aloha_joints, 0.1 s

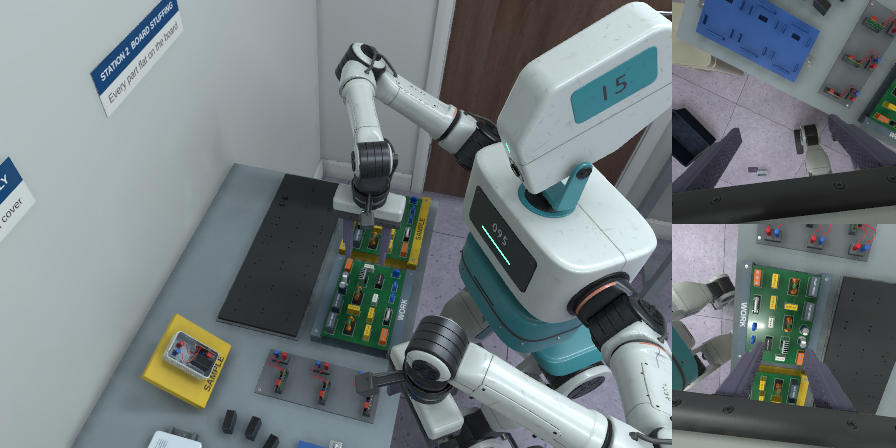R joints 124 37 -97 113 -60 91 21, 361 -124 149, 0 0 -100, 82 -57 0, 59. L joints 127 48 -102 97 -64 102 -131, 436 251 190, 0 0 -100, 0 -100 0, 128. Torso joints 257. Base. Camera 659 508 1040, -23 -62 -75, -94 34 0
[2.210, 0.836, -1.786, 1.687, -1.118, 1.785, -2.287, 1.00, 2.158, 0.637, -1.700, 1.980, -1.055, 1.596, 0.359, 0.46, 0.257, 0.000, 0.000, 0.000]

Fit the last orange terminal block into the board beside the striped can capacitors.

[2.210, 0.836, -1.786, 1.687, -1.118, 1.785, -2.287, 1.00, 2.166, 0.608, -1.687, 1.963, -1.039, 1.600, 0.375, 0.77, 0.257, 0.000, 0.000, 0.000]
